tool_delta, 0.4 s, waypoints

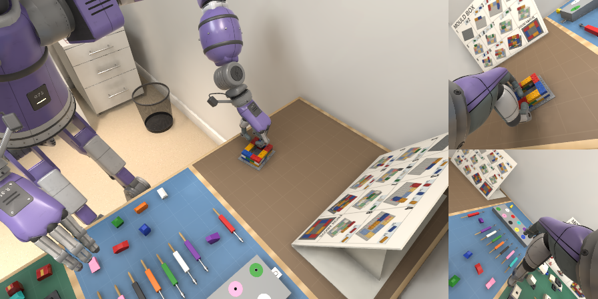R -284 430 200, 0 100 0, 85 0 -52, 96, tips 15 -12 123, 21 106 124, 4 106 125, -13 107 122. L 72 625 583, 0 100 0, -79 0 61, 8, tips 18 -30 107, 18 -61 109, 7 -45 63, -10 -42 56. Base. Camera 655, -3 75 67, 100 4 0

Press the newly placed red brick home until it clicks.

R500500500 L500500492500500500501t499501500i499498499m500501507r500501508 B500500500
